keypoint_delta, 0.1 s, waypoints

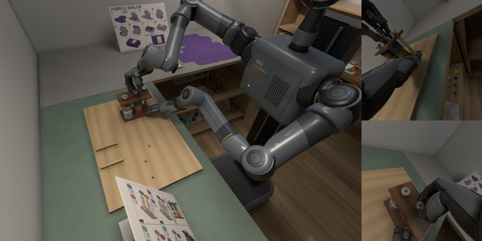R -178 520 694, 0 100 -1, -81 1 58, 17, tips 15 28 123, 25 63 125, 6 60 125, -14 42 56. L -32 655 661, -6 100 2, 94 6 -34, 28, tips 58 -103 74, 33 -143 96, 6 -153 101, -22 -144 97. Base. Camera 660, 4 71 70, 100 -5 0

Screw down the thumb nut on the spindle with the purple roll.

R499501498472501503526500505t503512497i499494499m500493497r500500500 L495510500500498500527504490t500500500i500499500m500518516r500500500 B500500500
